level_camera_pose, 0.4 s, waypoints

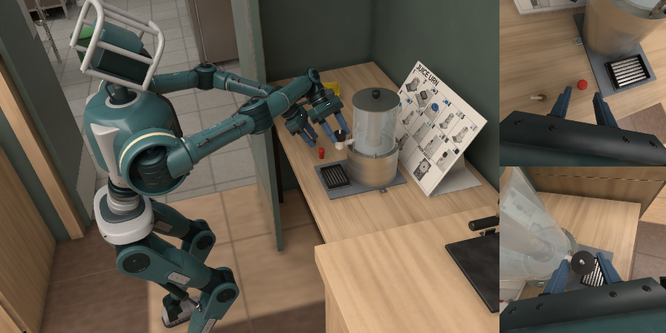R 194 890 1224, 42 75 -51, -77 0 -64, 51. L 117 998 1358, 53 83 -17, -30 0 -95, 40. Base. Camera 1080, -7 63 78, 99 12 0
R548723556542575449423500436051 L529750590553583483470500405040 B500500500

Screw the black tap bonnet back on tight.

R548722556559575470456500410051
